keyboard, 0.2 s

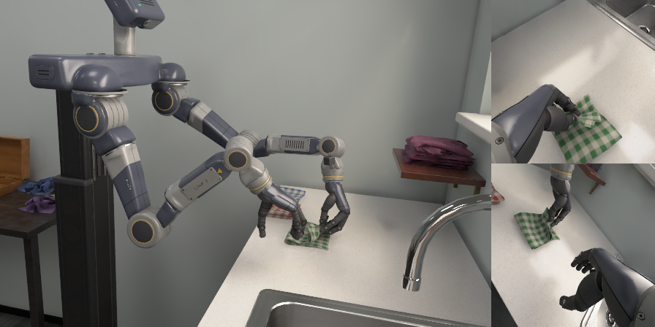R 104 440 1011, 0 100 1, 98 0 18, 65, tips 15 7 124, 21 87 126, 4 86 125, -12 87 122, -28 89 109. L 245 488 1169, -53 84 -12, -80 -45 40, 0, tips 9 -47 122, 21 -52 126, 4 -60 126, -12 -50 121, -28 -51 109. Base. Camera 1442, 1 25 97, 100 -5 0

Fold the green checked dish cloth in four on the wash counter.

L> d2 f3 i3 q3 l1
